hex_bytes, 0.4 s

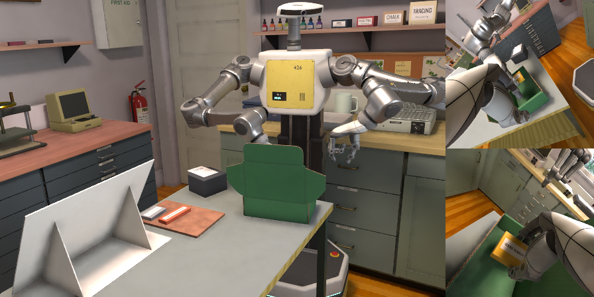R 172 522 1266, -1 100 0, 93 1 -38, 53, tips 13 14 134, 25 83 135, 7 83 135, -11 83 131. L 368 432 1216, -8 100 4, 89 9 -45, 15, tips 15 -29 134, 16 -73 136, 7 -47 80, -11 -43 71. Base. Camera 637, -1 30 96, 100 5 0

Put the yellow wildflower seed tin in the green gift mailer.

80180786780880D7FCA068008008008008008008008008008008008007FF7FC800800800800DA8800800800800800800800800800800800800800800800
